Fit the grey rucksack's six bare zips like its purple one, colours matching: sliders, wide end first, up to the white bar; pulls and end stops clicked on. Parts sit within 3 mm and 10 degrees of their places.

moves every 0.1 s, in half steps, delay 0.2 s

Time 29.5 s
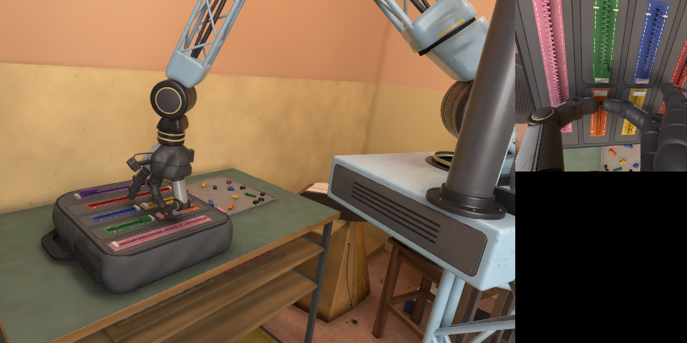C518 R453592442493600507428490569006t500484658i530609669m500513660r470612667e517423424

Rt500501500i500506495r500506496
Ri500505496r500505496
Ri500505496r500504497
R500500500i500504497
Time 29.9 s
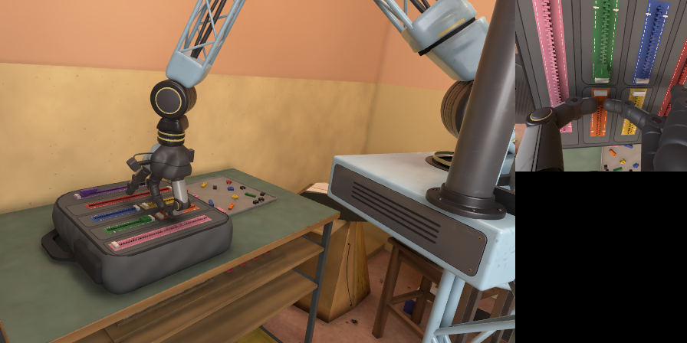C518 R453592442493600507428490569007t500483658i530620661m500514660r470621660e517423424

R500488503500498500500t500497501m500502500r500502498
R501466508
R509452534500494500500t500498500
R522454574500488500500t500499500m500501500
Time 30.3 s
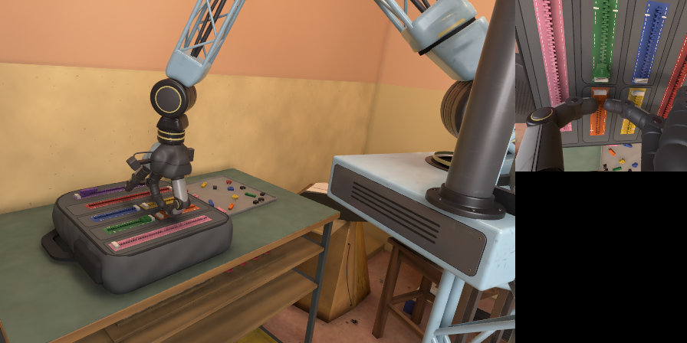C518 R453589443493600507427490568010t500482658i530625657m500515660r470624658e519421424

R530470610500482500500
R533486625498478499500
R532496627498478499500
R532500630500478500500
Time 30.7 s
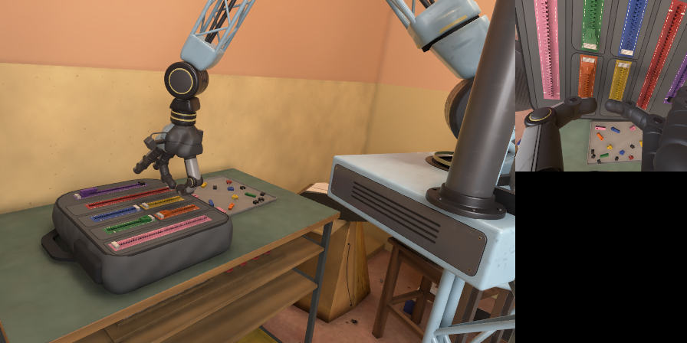C518 R459582462492600506420490559011t500482658i530624657m500516660r470625657e528418438

R534500628500478500500
R534500628500478500500
R534500628501478498500
R532500630502478501500
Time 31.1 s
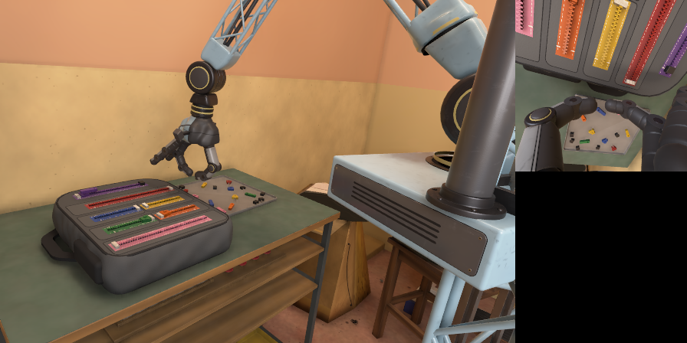C518 R465582488492600504411491545011t500482658i530624657m500516660r470625657e537421457

R532500627502476501500
R532500630500478500500
R532500627500478500500
R532500627500478500500
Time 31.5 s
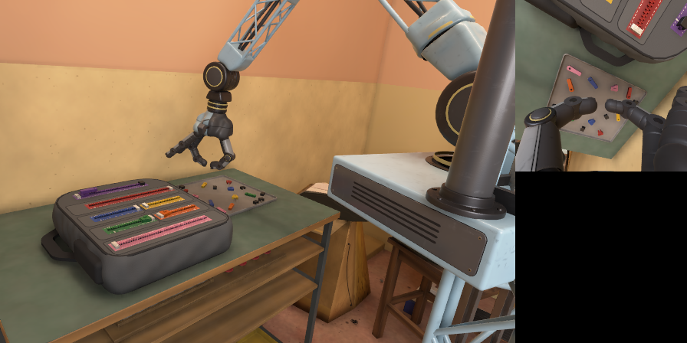C518 R471582511491600503405491531011t500482658i530624657m500516660r470625657e544425470

R533502625502478501500
R533508625502478501500
R531522619502480501500
R528540612500482500500
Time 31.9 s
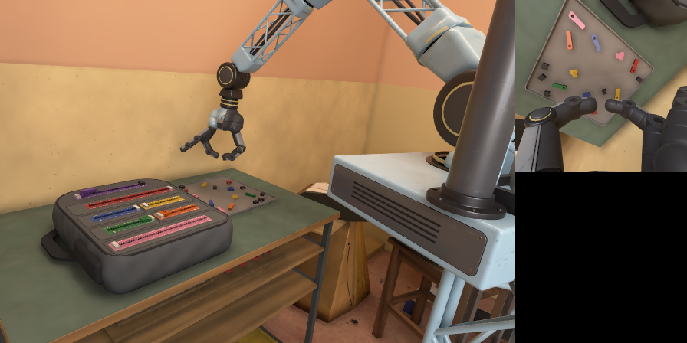C518 R479582541491600501401491513011t500482658i530624657m500516660r470625657e556437489

R523562592500484500500
R517582570503488500500
R510586543503492500500
R504574518
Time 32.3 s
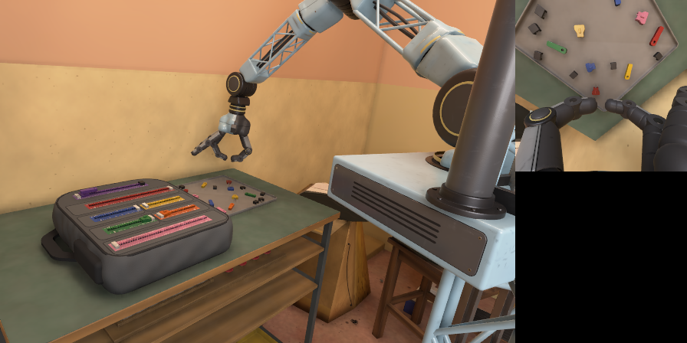C518 R484594561491600499400491502011t500482658i530624657m500516660r470625657e559453502

R502548504
R500520500
R498504499502500501500
hold
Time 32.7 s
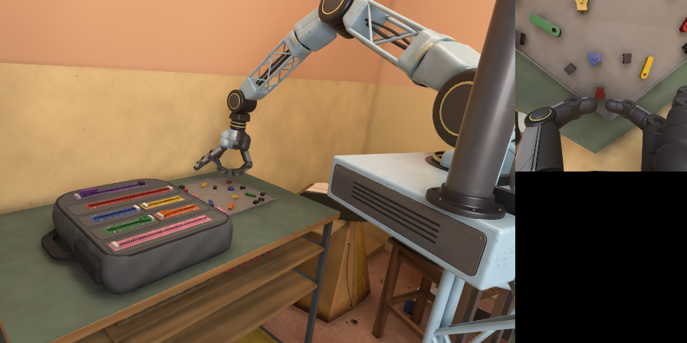C518 R485605563491600500400491500011t500482658i530624657m500516660r470625657e557461505

hold
hold
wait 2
R498512499t500501500m500499500
R498524499t500502499i500498501m500496498r500497503
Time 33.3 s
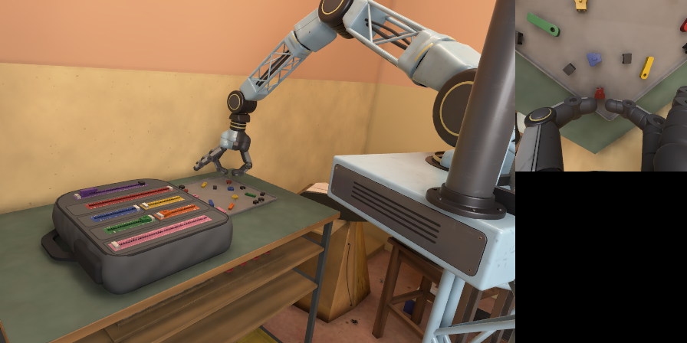C518 R485605563491600500400491500011t500482658i530624657m500516660r470625657e557461505

R498530499500502500500t500502500i500500499m500498500r500501500
R498524499i500501499m500498499r500499500
R501514498t500502499i500497503m500497499r500497502
Rt500499500i500501499m500499500r500501499
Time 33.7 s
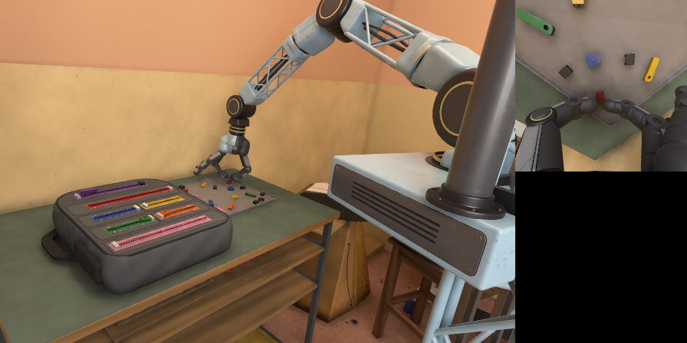C518 R484610563491600500400491501007t500483658i530624657m500514660r470624658e556464506

R502500501t500501499i500498502m500497499r500503498
R500500500t500501501i500503498m500500501r500506494
Rt500504501m500496501r500504496
Rt500504501
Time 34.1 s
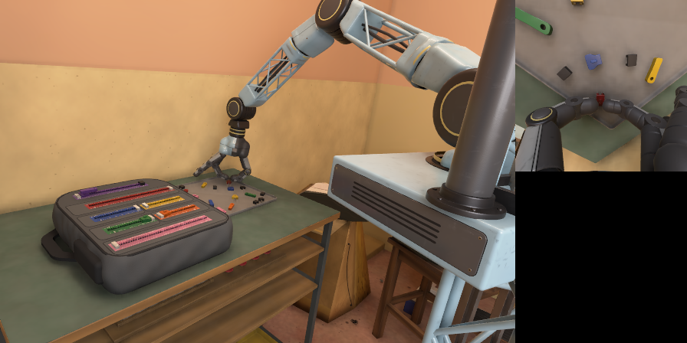C518 R484611563491600500400491501005t500484657i530623658m500512659r470621660e556464506

Rt500505500m500495500
R500500500t500505500
R500504500t500501499i500501499m500497499r500499501
R500508500t500502498i500498502m500496498r500494505
Ri500495504m500495497r500493506
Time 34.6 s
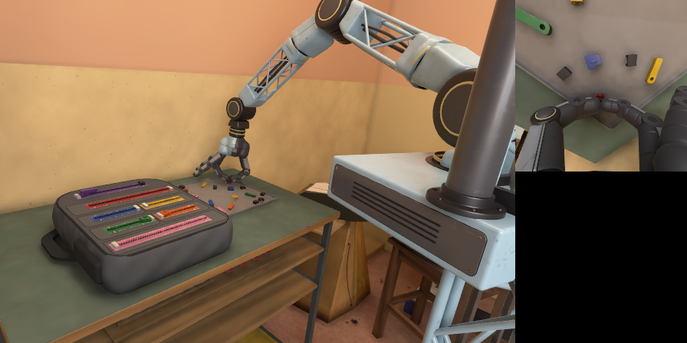C518 R484611563491600500400491501000t500488659i530623659m500509661r470624657e556465506

Ri500494505r500492506
Ri500495504r500492506
Rr500492506
R500502500t500503499m500494497r500493505
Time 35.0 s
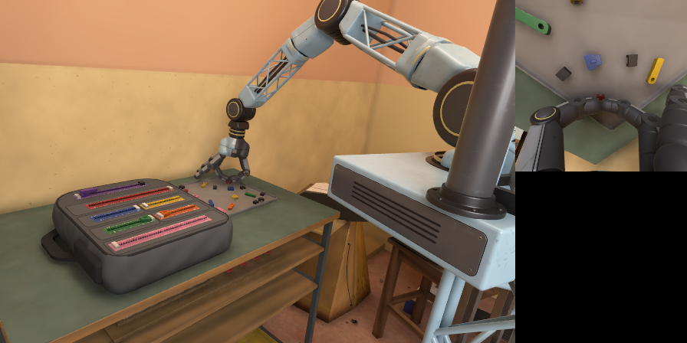C518 R484612563491600500400491501000t500488657i530616665m500508660r470616663e556465506

R500492500t500505498i500499500m500491495r500492505
R500476500t500506497i500498502m500489494r500492505
R500452500i500497502r500492505
R498432493r500492504
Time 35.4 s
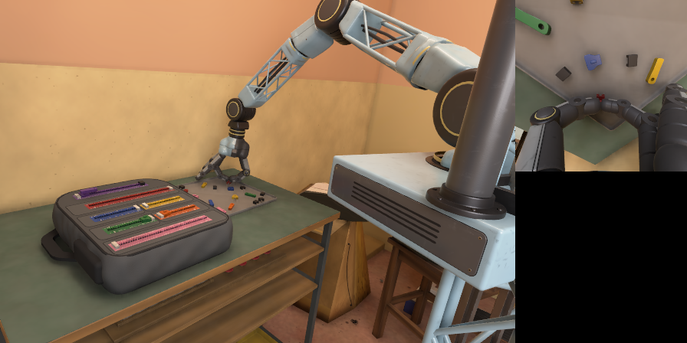C518 R484611563491600500400491501000t500488658i530611668m500508660r470607670e556464506

R487410480500504500500i500498501
R473400462500506500500i500497502r500496502
R459408439500510500500i500496502r500496502
R447430420498514499500i500496502
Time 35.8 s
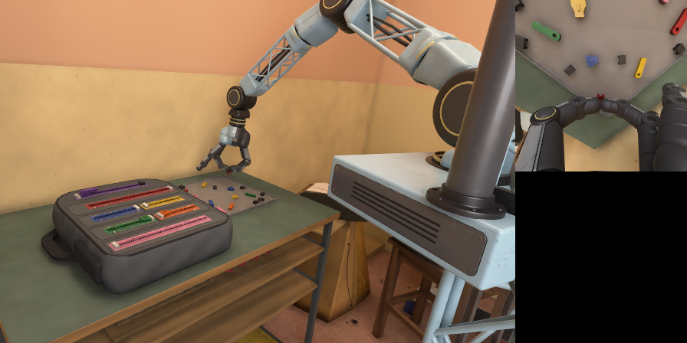C518 R483599562490600501400490502000t500488658i530609670m500508660r470599675e557455503

R440456407498516499500i500497502e466452449
R435474401498518499500i500495502e457464450
R434490398499518502500i500496502e449472449
R430496397499518502500e442476444
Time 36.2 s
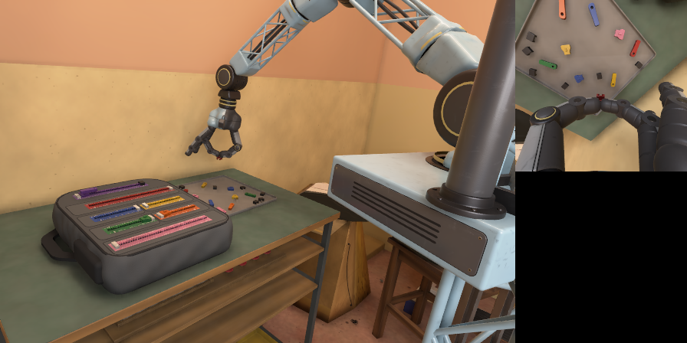C518 R473583546491600502401491511000t500488658i530604672m500508660r470595676e553442492

R432500398500518500500i500496502e441482443
R431498395498518499500
R431500395498518499500
R431500395500518500500i500498501
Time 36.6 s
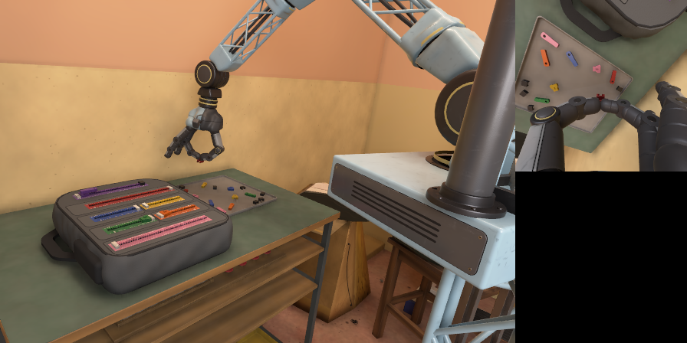C518 R457582523491600503404490526000t500488658i530599675m500508660r470595676e538436477

R432500398500518500500
R433498397499518502500i500498500
R432498398499518502500
R433498397500518500500i500499500
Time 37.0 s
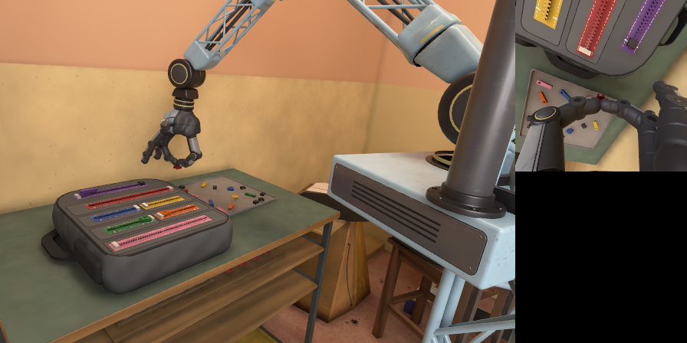C518 R443582501492600503408491538000t500488658i530596676m500508660r470595676e526435464

R431500395500518500500
R431500395500516500500
R432500398502516501500
R433498397502518501500
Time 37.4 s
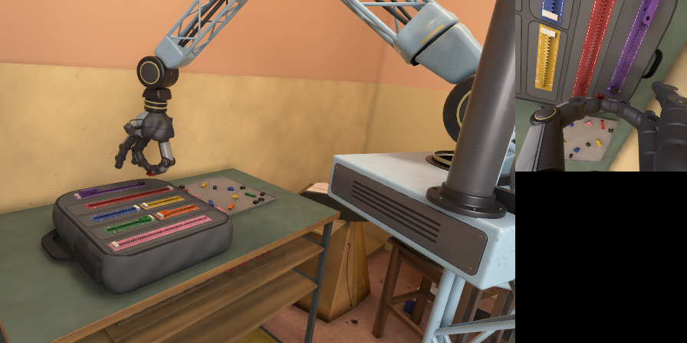C518 R428582480492600504414491550000t500488658i530595676m500508660r470595676e515436449

R434500395500518500500
R433500397499518502500
R433502399499518502500
R438504406500516500500
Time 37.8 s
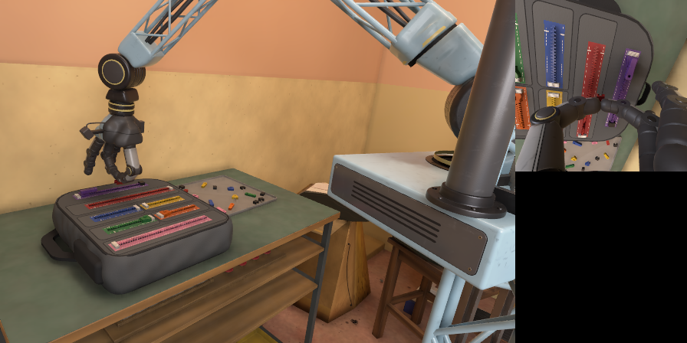C518 R416582461493600506420491560000t500488658i530595676m500508660r470595676e508438438

R456516432500512500500
R475526464
R491522488
hold
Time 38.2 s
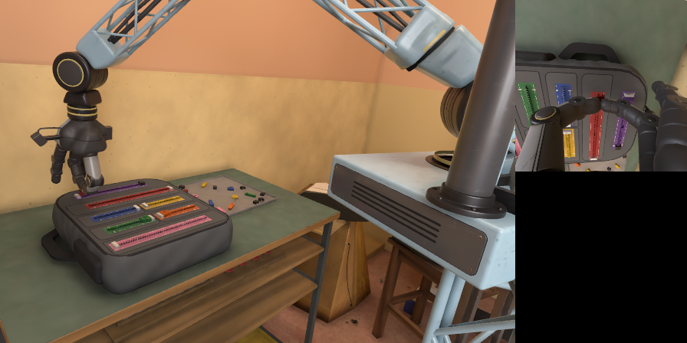C518 R403584442494600507428491569000t500488658i530595676m500508660r470595676e499445424

hold
hold
R502500501500502500500
hold
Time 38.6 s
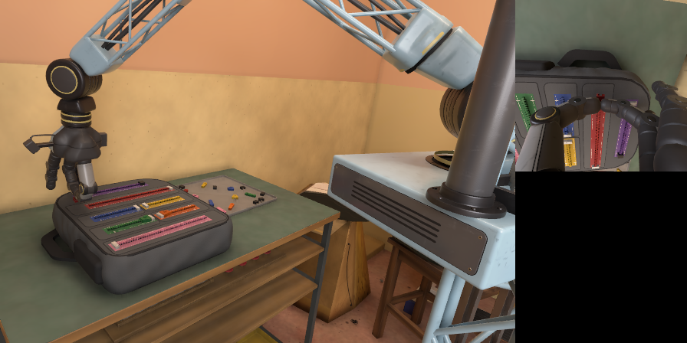C518 R402586441493600506428491569000t500488658i530595676m500508660r470595676e498446424

hold
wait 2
R502514501500498500500
R502528504
R501532506
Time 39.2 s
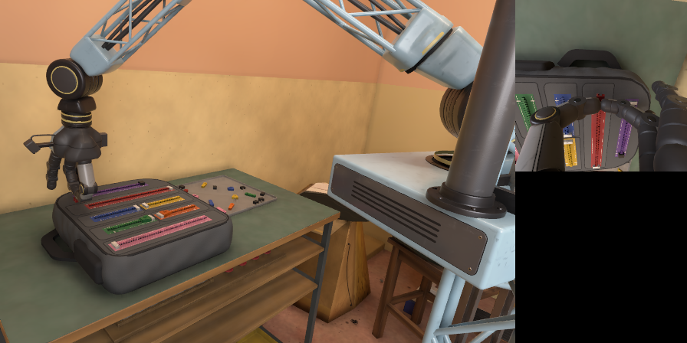C518 R402586441493600507429491569000t500488658i530595676m500508660r470595676e498446424

R502522504
R507510508
R513506512
R517504518
